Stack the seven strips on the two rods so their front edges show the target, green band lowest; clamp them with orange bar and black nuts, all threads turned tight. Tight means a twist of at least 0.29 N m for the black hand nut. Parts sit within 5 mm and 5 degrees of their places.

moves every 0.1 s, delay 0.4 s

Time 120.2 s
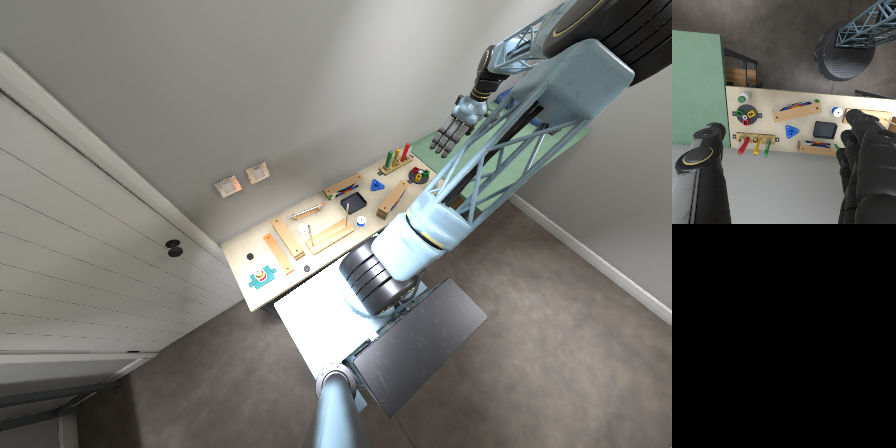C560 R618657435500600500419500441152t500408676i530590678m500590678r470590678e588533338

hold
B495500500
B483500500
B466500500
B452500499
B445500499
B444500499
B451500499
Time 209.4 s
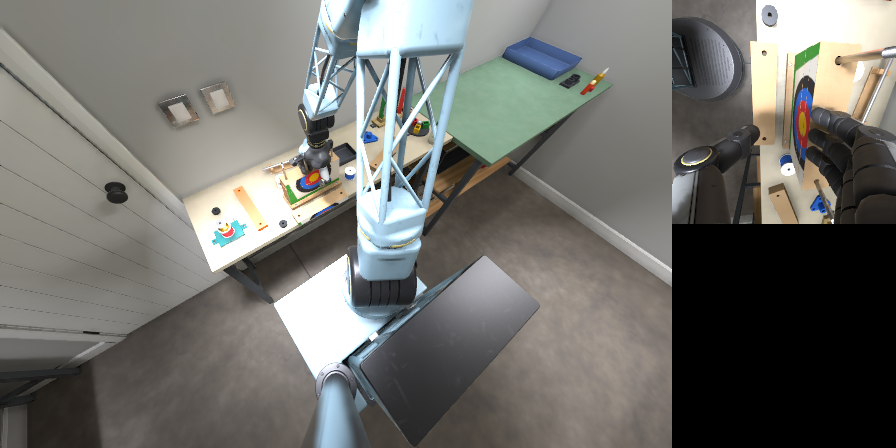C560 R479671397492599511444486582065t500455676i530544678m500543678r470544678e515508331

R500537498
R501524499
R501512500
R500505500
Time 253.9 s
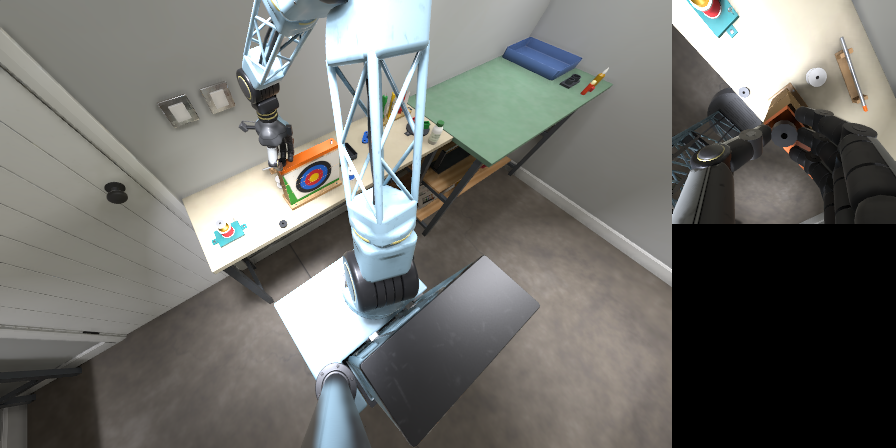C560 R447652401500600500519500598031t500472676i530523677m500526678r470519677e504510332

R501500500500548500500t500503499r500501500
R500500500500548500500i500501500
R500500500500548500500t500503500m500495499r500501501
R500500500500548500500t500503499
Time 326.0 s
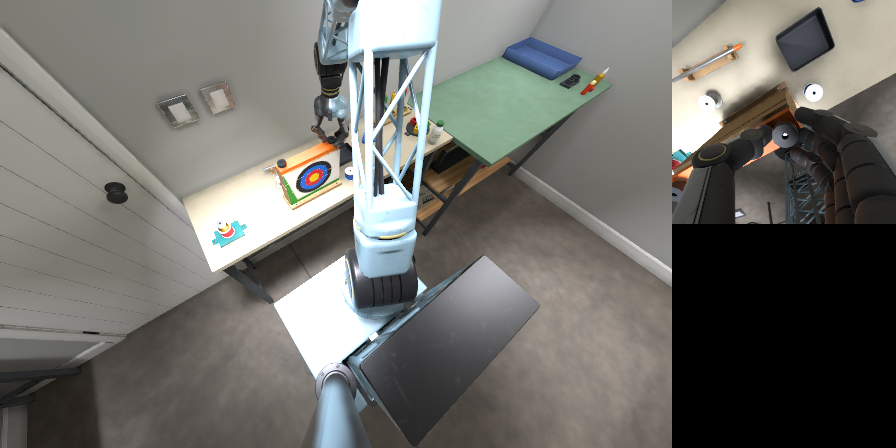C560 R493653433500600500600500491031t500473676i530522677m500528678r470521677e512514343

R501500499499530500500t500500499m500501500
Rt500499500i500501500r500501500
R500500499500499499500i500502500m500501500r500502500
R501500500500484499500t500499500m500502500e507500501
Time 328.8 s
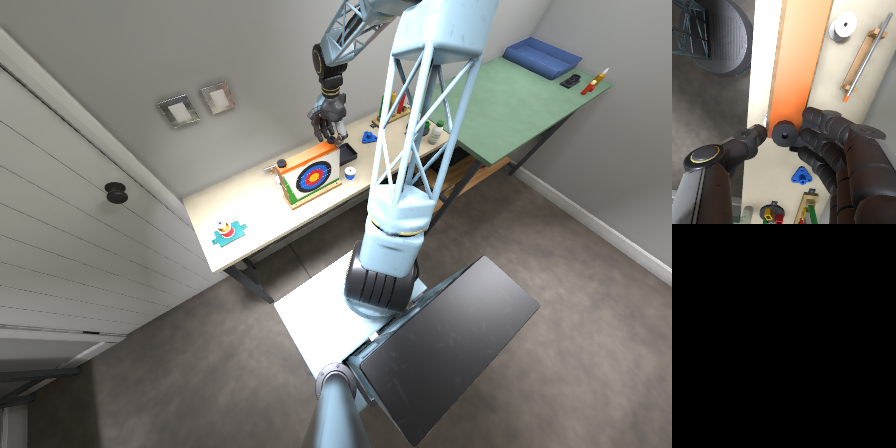C560 R493653433501600500428501569044t500465676i530532678m500533678r470532678e531516347

R500500500500449500500
R500500500500450500500
R500500500500450500500
R500500500500449500500
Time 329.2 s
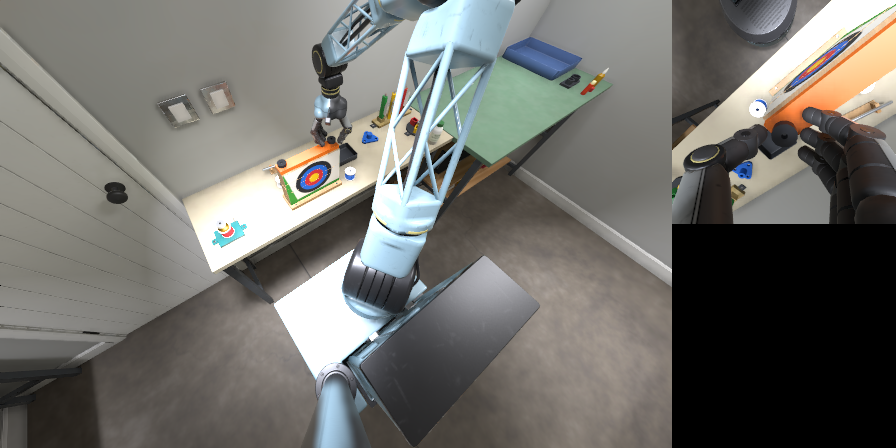C560 R493653433501600500400501505044t500465676i530532678m500533678r470532678e539518349

R500500500500448500500e527514510
R500501500500447500500
R500501500500447500500
R500500500500447500500
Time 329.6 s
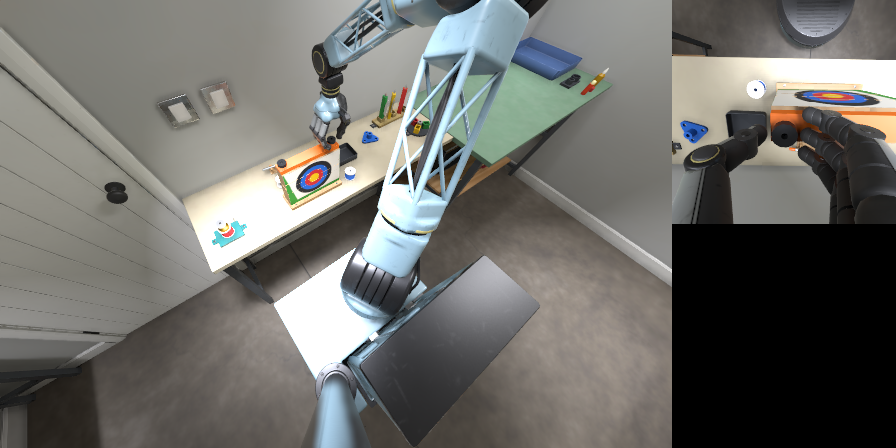C560 R493653433500600500421501439044t500465676i530532678m500533678r470532678e547522351

R498500499500452500500t500504500i500496500m500496500r500496500
R500500500500460500500t500505500i500495500m500494500r500495500e522517509
R500500500500473500500t500505500i500495500r500495500
R500500500500487500500t500505500i500495500m500494500r500495500
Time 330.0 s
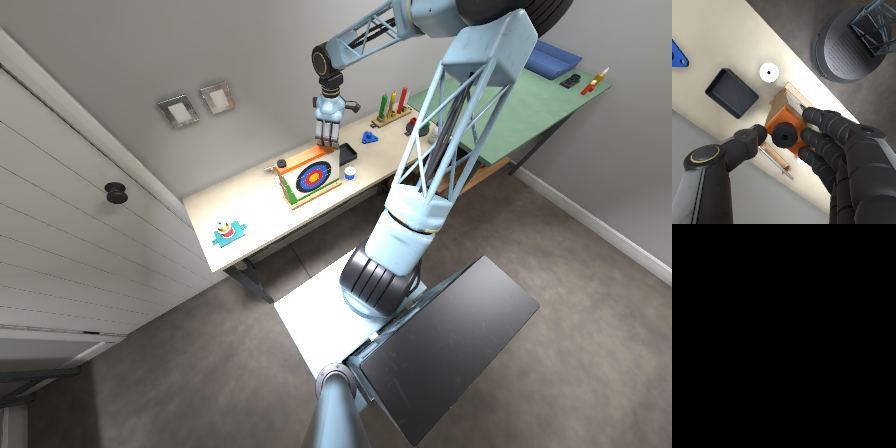C560 R493653433500600500483500402044t500465676i530532678m500533678r470532678e558528355

Rt500505500i500496500r500496500
Rt500507498i500497499m500495498r500497499
Rt500517494i500493498m500490497r500493498
R500500500500502500500t500521492i500491497m500488496r500491497
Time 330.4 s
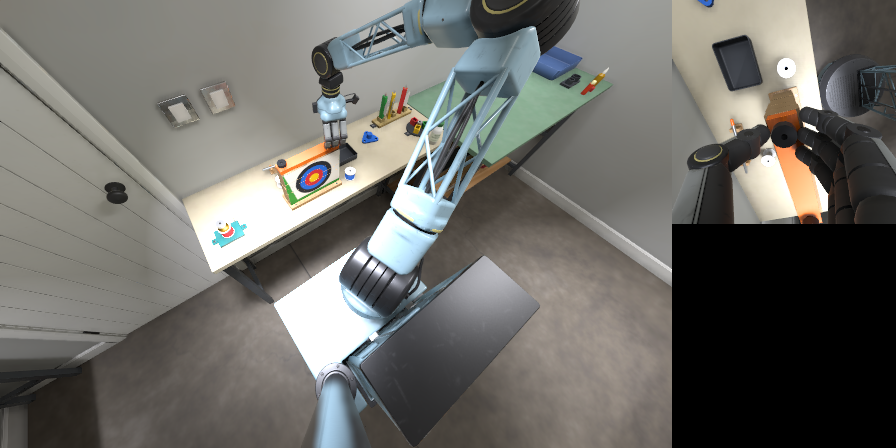C560 R493653433500600500532500405035t500469676i530528678m500528679r470528678e566534359

R500500499500512500500t500518494i500494498r500494498
R500499499500524500500i500495499m500486496r500495499
R500499498500538500500t500514496i500499500m500486497r500499500
R500499498500547500500t500511496m500489497
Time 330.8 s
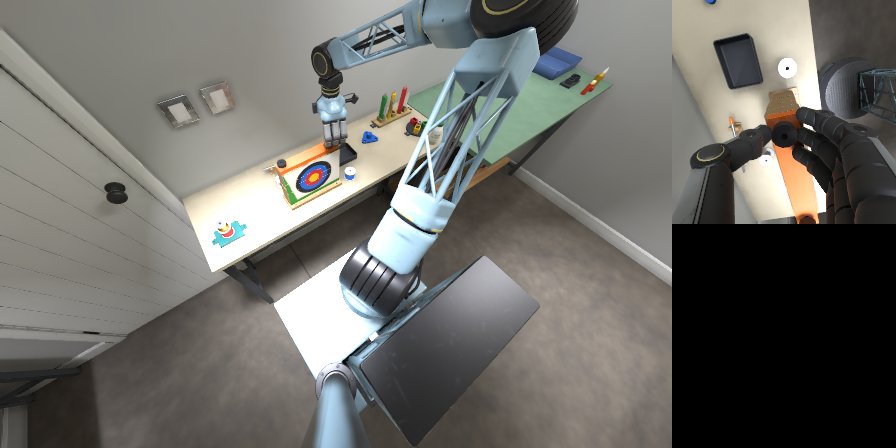C560 R493653433500600500532500405030t500473675i530522677m500527678r470522677e566534359

R500499498500552500500t500509497i500502501m500490498r500502501
R500499498500552500500t500507498i500503501m500491498r500503501e476485490
R500499499500552500500t500505498i500504501m500492498r500504501
R500500499500552500500t500505499
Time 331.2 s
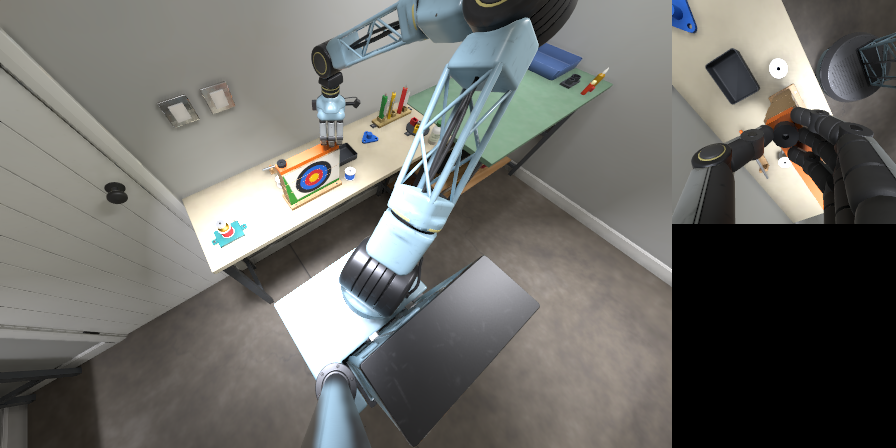C560 R493653433500600500496500400030t500474675i530517675m500528679r470517675e562531357

R499499499500553500500i500503501m500493498r500503501
R499499499500552500500i500501501m500491498r500501501
R500500500500551500500t500507498
R500500500500551500500e480492494
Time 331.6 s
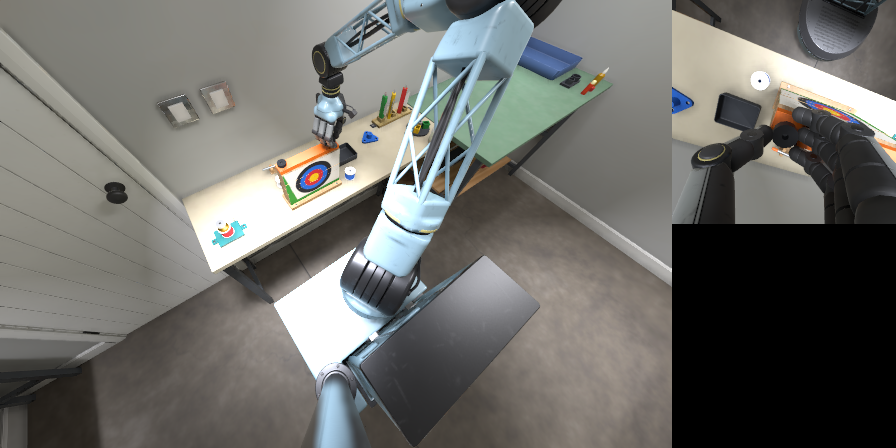C560 R493653433500600500431500427031t500473675i530520676m500528679r470519676e552525353

R500500500500552500500i500499500m500491498r500499500
R500500500500552500500m500492498
R500500500500550500500t500505499
R500500500500549500500i500501500m500493498r500501500
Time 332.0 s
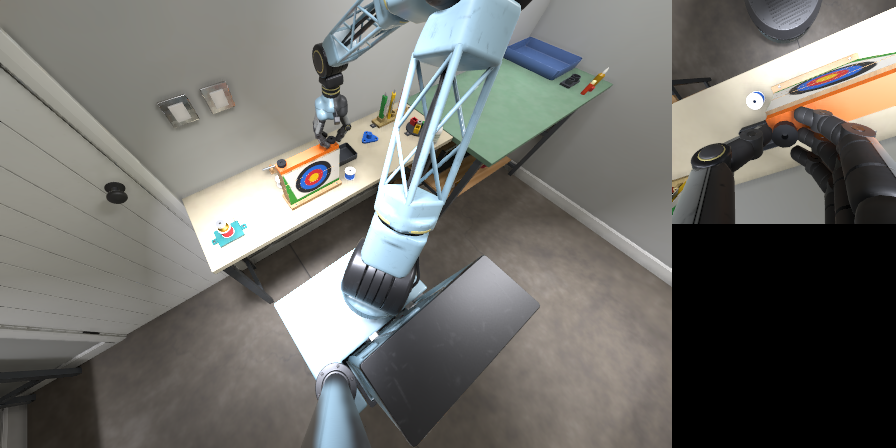C560 R493653433500600500400500491031t500473676i530521677m500527679r470521677e542520350

R500500500500549500500t500504499e485496496
R500500500500550500500
R500500501500550500500t500504499i500501500r500501500
R500500501500549500500
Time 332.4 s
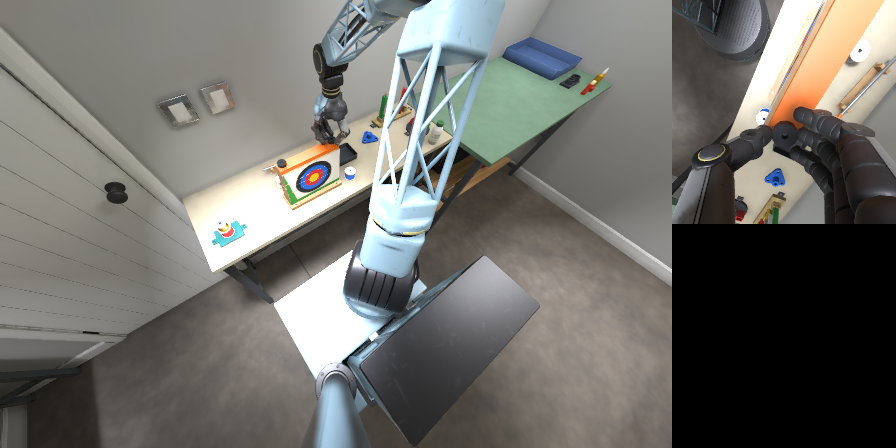C560 R494653433500600500418500558031t500473676i530521677m500527679r470520677e534517348

R500500500499549500500
R500500500499549500500t500506498m500493498
R500500500500549500500i500499500m500492498r500499500e487499497
R500500500500549499500t500507498
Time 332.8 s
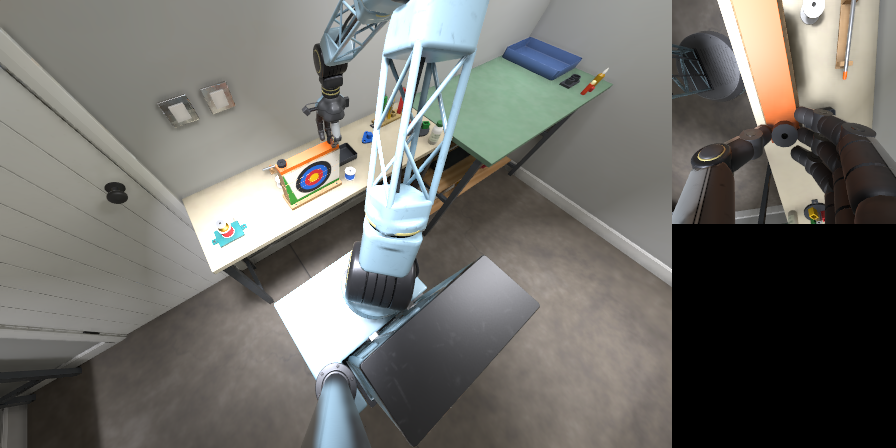C560 R493653433500600500474500597031t500472676i530522677m500527679r470522677e528516346

R501500500500550500500
R501500501500550500500
R501499500500549500500
R501500500500549499500t500506498e488499498
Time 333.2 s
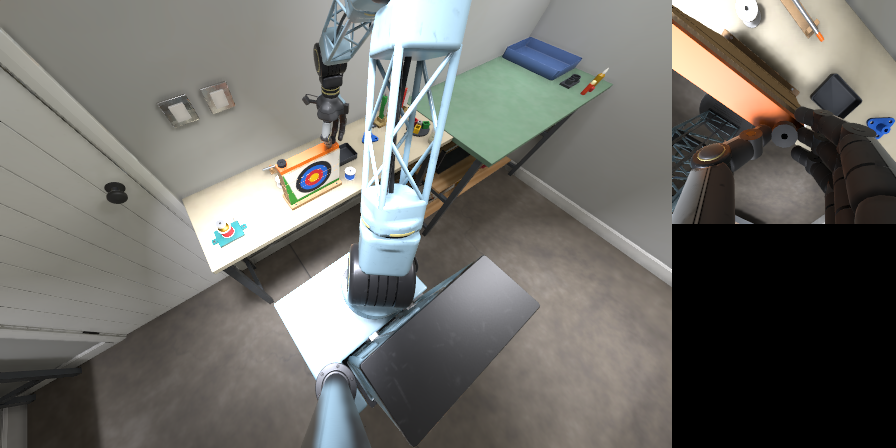C560 R493653432500600500541500591031t500472676i530522677m500527679r470522677e522515345

R500500500500549499500
R501500500500550500500
R501500500500549500500m500493499
R501500500500549500500
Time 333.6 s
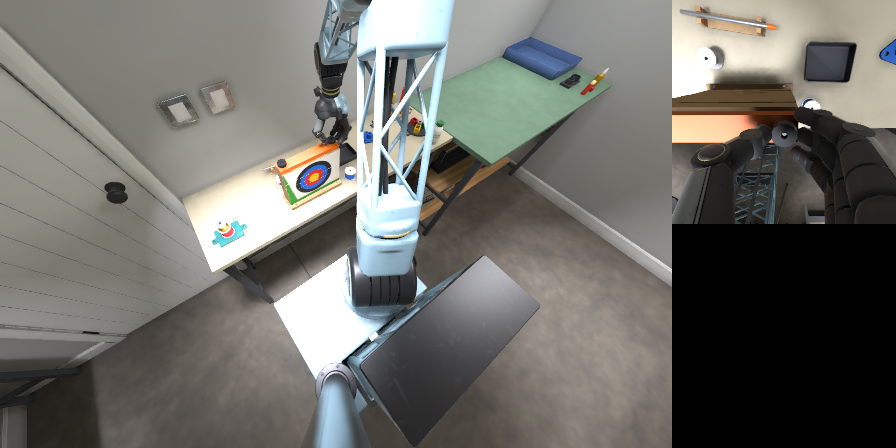C560 R493653433500600500590500545031t500472676i530521677m500527679r470521677e516514343

R500500500500549500500
R500500500500548500500t500505499m500495499
R500500500500542500500t500502500m500498500e492500499
R501500500500534500500t500499500m500500499
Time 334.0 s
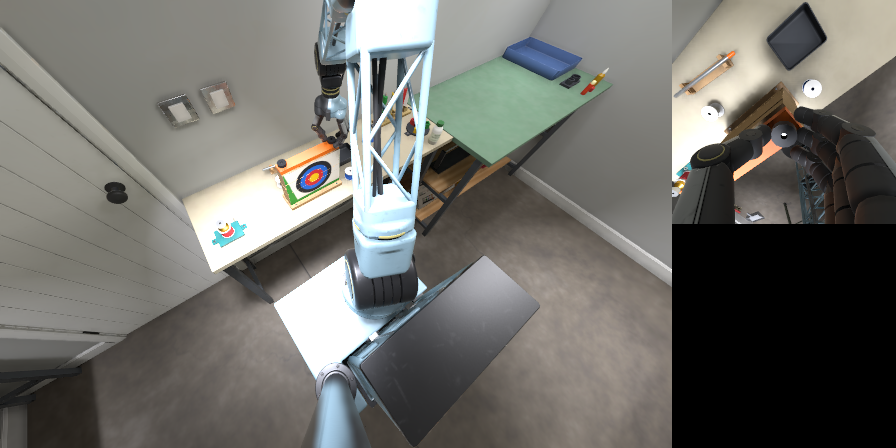C560 R493653433500600500597500478031t500472676i530521677m500526679r470521677e511514342

R501499500i500501500r500501500
R500499500500502500500t500499500i500502500m500501500r500502500
R500499500500486500500t500499500m500501500
R500500500500475500500t500497500i500504500m500503500r500504500
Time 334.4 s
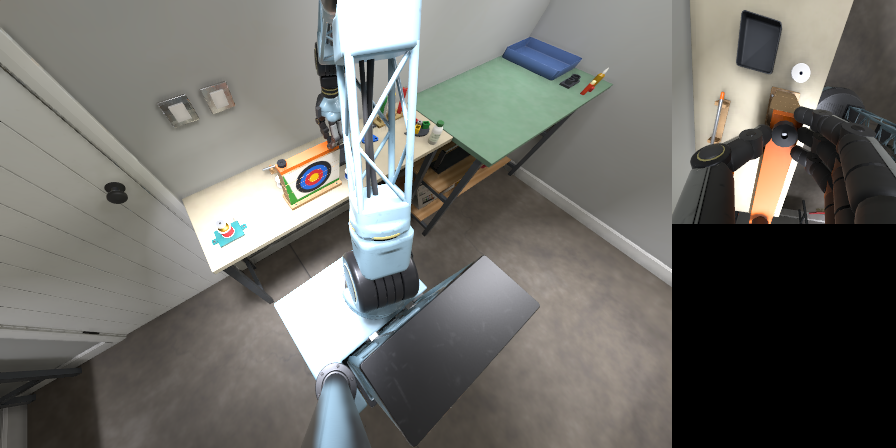C560 R493653433500600500566500425032t500472676i530521677m500527679r470521677e506514342

R500500500500463500500t500494499i500509500m500506499r500509500
R499500500500455500500m500505499
R500500500500451500500t500497500i500507501m500503500r500507501
R500500499500451500500
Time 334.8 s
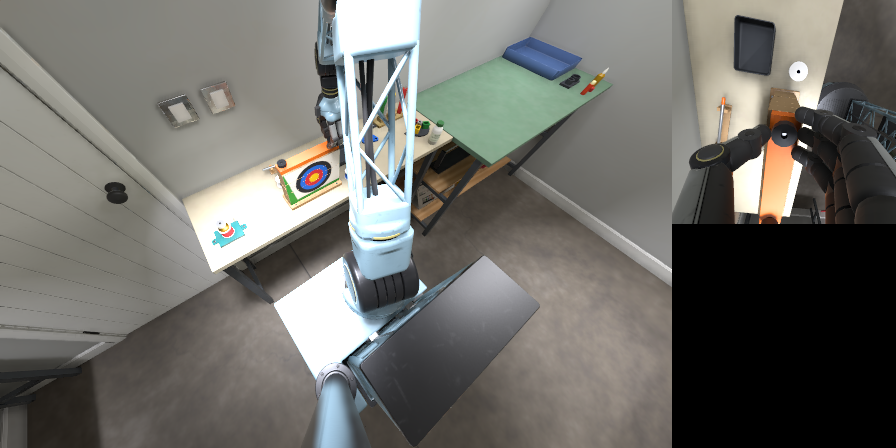C560 R493653433500600500567500426035t500470676i530523677m500528679r470523677e506514341

R500500499500451500500m500499500
R500499499500451500500r500501500e516500502
R501499500500451500500
R501500500500451500500
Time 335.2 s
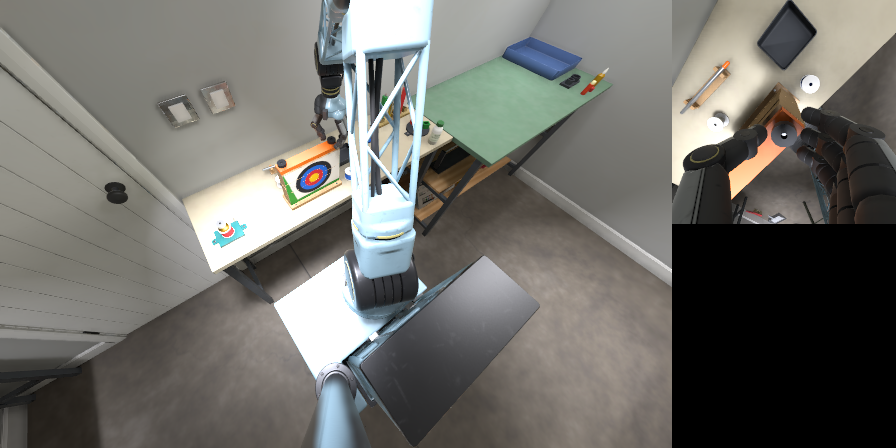C560 R493653433500600500598500478045t500465676i530531678m500533678r470531678e509514342

R500501500500451500500
R499500499500451500500
R500500500500452500500
R501500500500452501500e517502503
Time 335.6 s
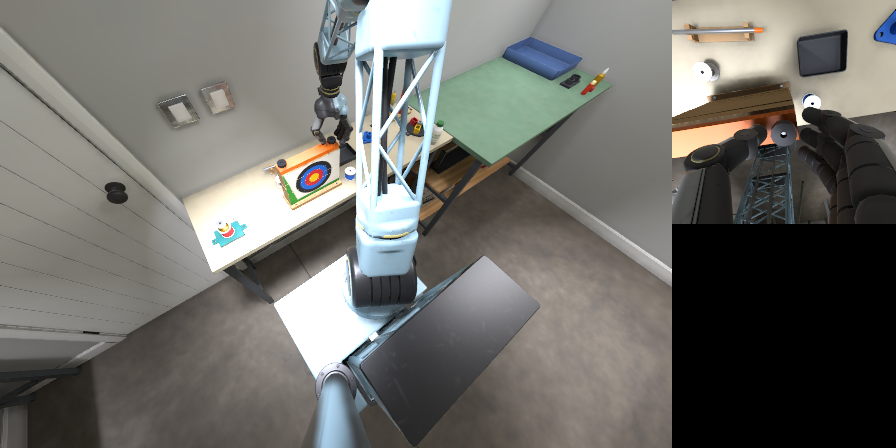C560 R493653433501600500589500545044t500465676i530532678m500532678r470532678e515514343

R501500500500451501500
R501499500500451500500
R500499499500451500500
R499500500500451500500
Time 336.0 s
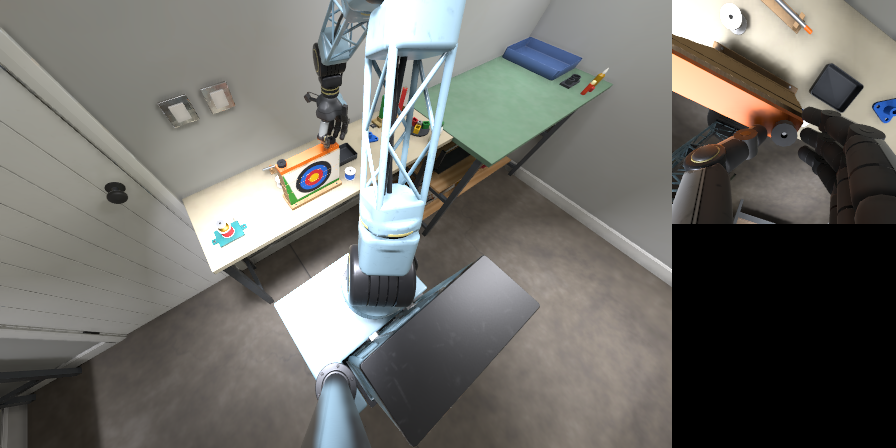C560 R493653433501600500541500591044t500465676i530532678m500532678r470532678e519514344

R500501500500451500500e518504505
R501500500500451500500
R501500500500450500500
R500500500500449500500
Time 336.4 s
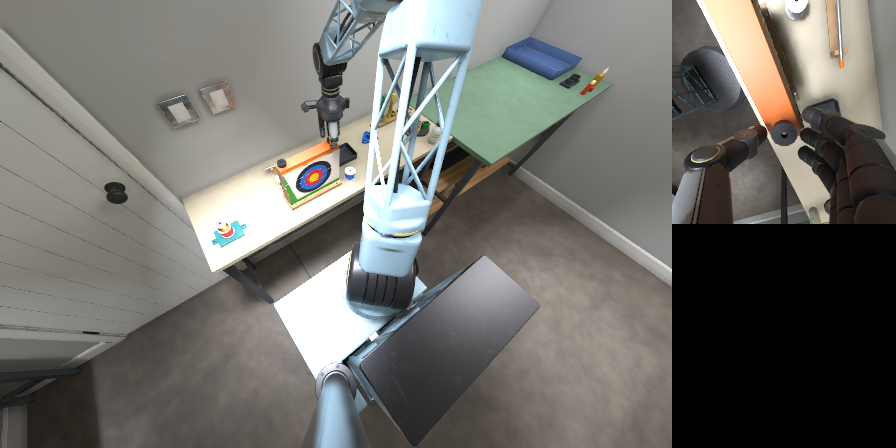C560 R493653432500600500475500597044t500465676i530532678m500532678r470532678e526515345

R500500500500449500500
R500500500500449500500e521507507
R500500500500449500500
R500500500500449500500
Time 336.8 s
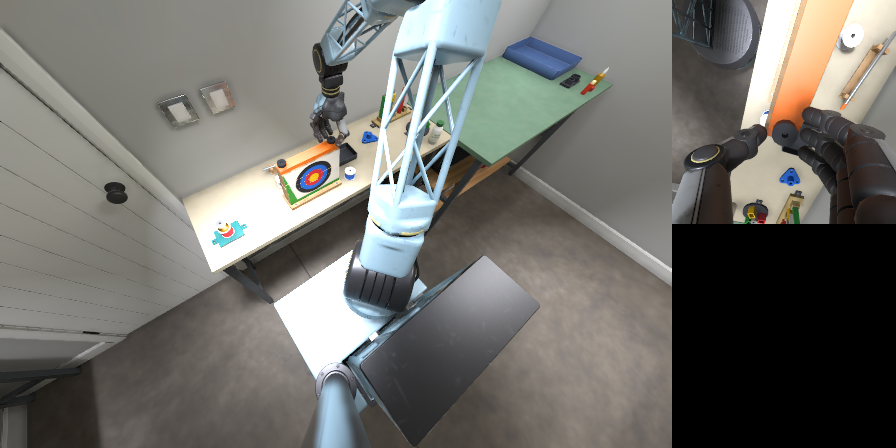C560 R493653433500600500419500558044t500465676i530532678m500532678r470532678e533517347

R500500500500449500500
R500500500500449500500
R500500500500449500500e526512509
R500500501500449500500
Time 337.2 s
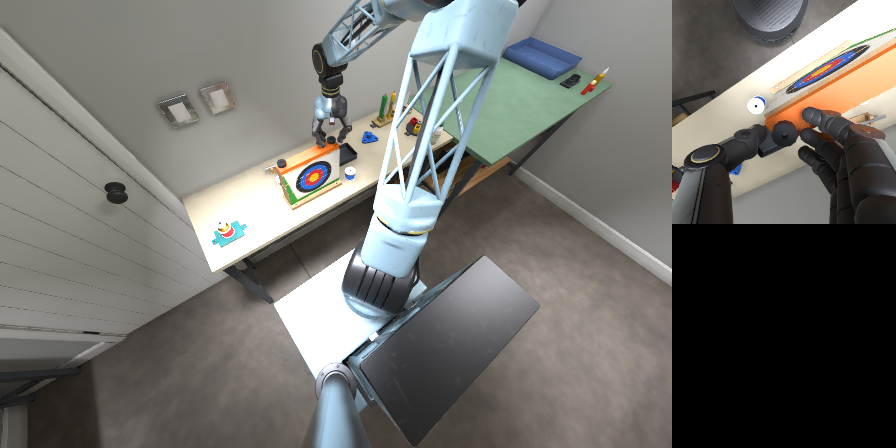C560 R493653433500600500400500491044t500465676i530532678m500532678r470532678e540519349

R500501500500448500500
R499501500500447500500
R499500499500447500500
R500500500500450500500t500503500i500497500m500497500r500497500e527519510
